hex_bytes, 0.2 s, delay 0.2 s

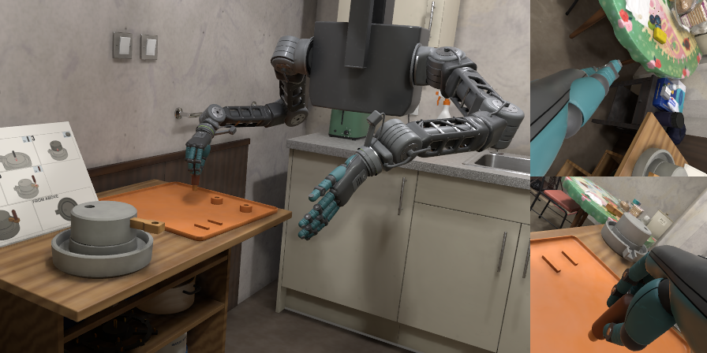R -191 400 1712, -8 96 -26, -25 -27 -93, 19, tips 15 28 124, 24 60 125, 5 63 125, -10 42 56. L 83 259 1052, -94 19 28, 8 -68 73, 29, tips 55 -104 74, 27 -144 97, 5 -153 102, -18 -145 97. Base. Camera 518, 2 23 97, 100 -7 0

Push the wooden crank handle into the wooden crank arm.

800800800800800800F59800800800800800800800800800800800800800800800800800800B358008008008008008008008008008008008007EC726959
